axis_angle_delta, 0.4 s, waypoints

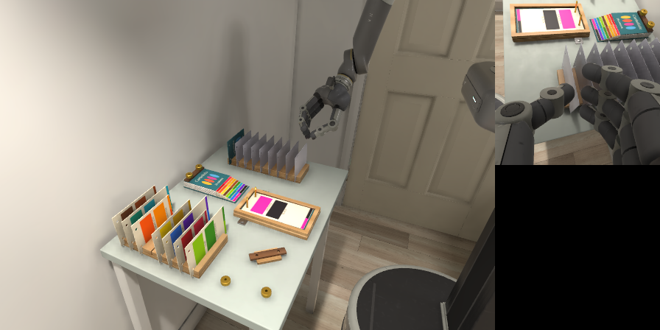R 530 -76 143, 33 67 -66, 93 -34 12, 7, tips 0 -16 175, 30 14 178, 0 15 178, -30 14 178. Base. Camera 369 869 599, 32 -79 -53, -93 -37 -1

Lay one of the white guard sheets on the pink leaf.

position: 0.8 -0.4 -2.2; rotation: -0.60 -0.37 0.70 5.6; thumb: 0.0 0.0 0.0; index: 0.0 0.0 0.0; middle: 0.0 0.0 0.0; ring: 0.0 0.0 0.0
base: 0.0 0.0 0.0
